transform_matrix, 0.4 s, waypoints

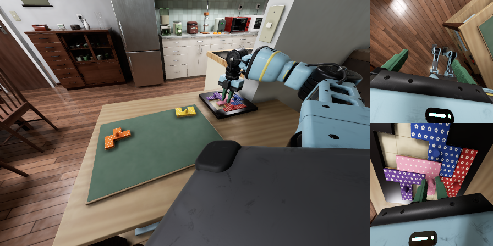R 350 -677 37, 0 1 -100, -97 25 0, 22. L 361 246 287, 0 0 -100, 0 -100 0, 110. Base. Head -55 42. Camera 199 -69 390, 43 -61 -67, -82 -57 0
right matrix: -0.249 -0.969 0.003 0.350 -0.969 0.249 0.008 -0.677 -0.009 -0.001 -1.000 0.037; gripper: 0.022
left matrix: 1.000 0.001 -0.001 0.361 0.001 -1.000 -0.002 0.246 -0.001 0.002 -1.000 0.287; gripper: 0.110
base: 0.000 0.000 0.000
head: -0.961 0.732

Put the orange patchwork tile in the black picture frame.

right matrix: -0.240 -0.971 0.003 0.363 -0.971 0.240 0.008 -0.654 -0.008 -0.001 -1.000 0.070
left matrix: 1.000 0.001 -0.001 0.360 0.001 -1.000 -0.001 0.246 -0.001 0.001 -1.000 0.287
